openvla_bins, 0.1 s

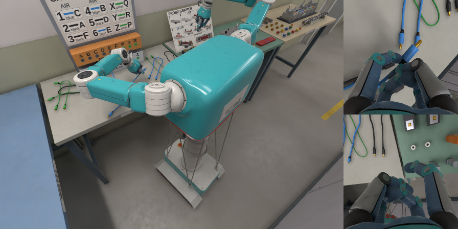R 178 -561 1070, -20 54 81, 88 46 -9, 0, tips 0 15 99, 17 0 123, 0 -16 74, -17 0 123. L -197 -279 1078, 39 19 90, 56 -82 -7, 0, tips 0 -16 98, 7 0 120, 0 16 75, -10 0 121. Base. Camera 1597, 1 -62 -78

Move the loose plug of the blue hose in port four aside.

128 128 128 128 128 128 0 128 128 128 128 128 128 128 128 128 128 128 128 139 136 124 127 140 143 0 128 128 128 128 128 128 128 128 128 128 128 128 128 128 128
